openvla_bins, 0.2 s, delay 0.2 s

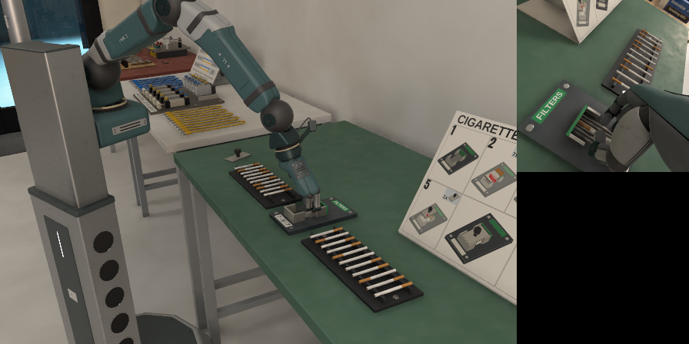R 122 78 1224, 11 65 75, 38 67 -64, 3, tips 18 33 106, 18 60 108, 6 44 69. Base. Camera 590, -6 -92 -38

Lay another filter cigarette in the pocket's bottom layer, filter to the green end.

114 111 148 130 131 126 11 128 128 128 128 128 128 128 127 128 128 128 128
